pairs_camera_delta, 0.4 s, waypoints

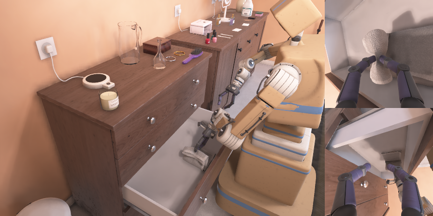R 390 -20 1501, -53 84 11, 57 45 -69, 38, tips 0 -28 146, 0 27 147. L 196 235 1306, -53 83 18, 49 13 86, 4, tips 0 9 146, 0 -12 148. Camera 1020, 1 -84 -55

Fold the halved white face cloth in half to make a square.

R: position x=+0 y=+0 z=+0 rotation rx=+0.1 ry=+0.0 rz=+0.0 grip=+1 thumb thumb_x=+0 thumb_y=+0 thumb_z=+0 index index_x=+0 index_y=+0 index_z=+0 | L: position x=+22 y=+11 z=+41 rotation rx=-5.7 ry=-2.5 rz=+3.7 grip=-4 thumb thumb_x=+0 thumb_y=-9 thumb_z=-4 index index_x=+0 index_y=+16 index_z=-7
